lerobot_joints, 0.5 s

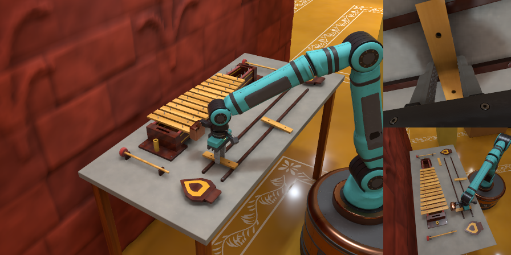R joints -10 10 107 0 63 40, 710 110 787, 0 0 -100, 51 86 0, 29. Base. Camera 643 1367 1800, 11 -82 -56, -99 -10 -5
{"j1.pos": -9.7, "j2.pos": 9.7, "j3.pos": 106.9, "j4.pos": -0.2, "j5.pos": 63.4, "j6.pos": 40.4, "grip.pos": 26, "forward.pos": 0.0, "left.pos": 0.0, "turn_left.pos": 0.0}

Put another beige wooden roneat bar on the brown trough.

{"j1.pos": -8.2, "j2.pos": 7.7, "j3.pos": 103.7, "j4.pos": -0.2, "j5.pos": 68.6, "j6.pos": 38.9, "grip.pos": 0, "forward.pos": 0.2, "left.pos": 0.1, "turn_left.pos": 0.0}
